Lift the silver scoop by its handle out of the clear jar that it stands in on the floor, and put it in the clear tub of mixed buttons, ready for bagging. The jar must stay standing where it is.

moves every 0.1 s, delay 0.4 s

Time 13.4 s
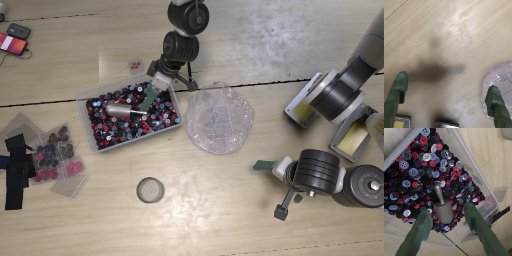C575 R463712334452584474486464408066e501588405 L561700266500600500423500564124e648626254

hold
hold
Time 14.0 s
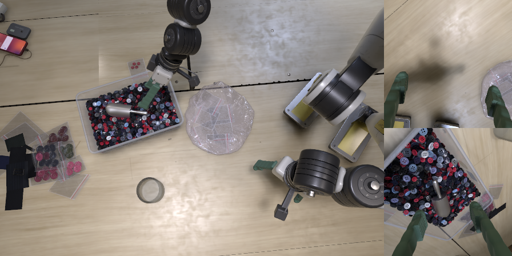C575 R464709334452584474486464408070e499585406 L561700266500600500423500564124e648626254

hold
hold
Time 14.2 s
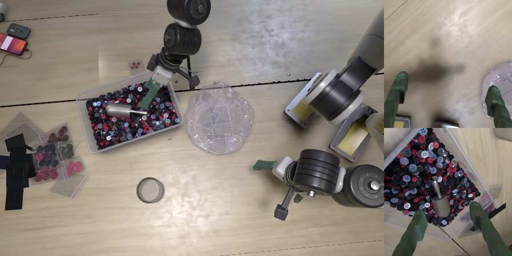C575 R463709334452584474486464408070e499585406 L561700266500600500423500564124e648626254

hold
hold
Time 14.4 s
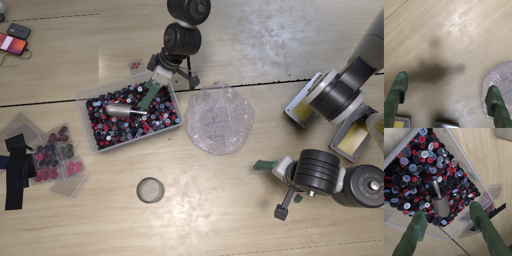C575 R463709334452584474486464408070e499585406 L561700266500600500423500564124e648626254

hold
hold
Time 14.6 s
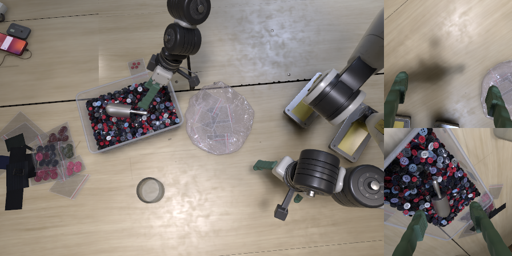C575 R463709334452584474486464408070e499585406 L561700266500600500423500564124e648626254

hold
hold
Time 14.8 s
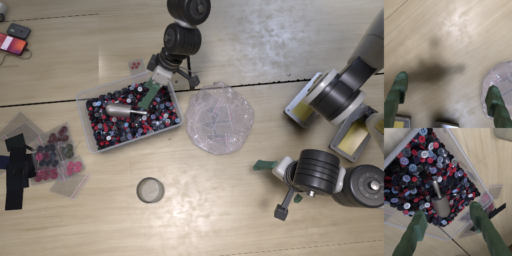C575 R463709334452584474486464408070e499585406 L561700266500600500423500564124e648626254

hold
hold
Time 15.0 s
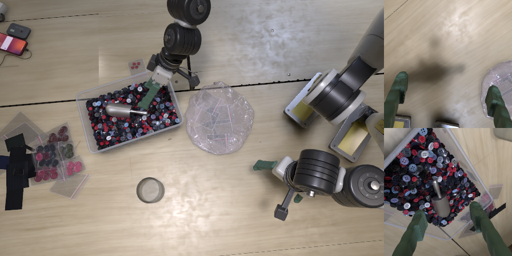C575 R463709334452584474486464408070e499585406 L561700266500600500423500564124e648626254

done
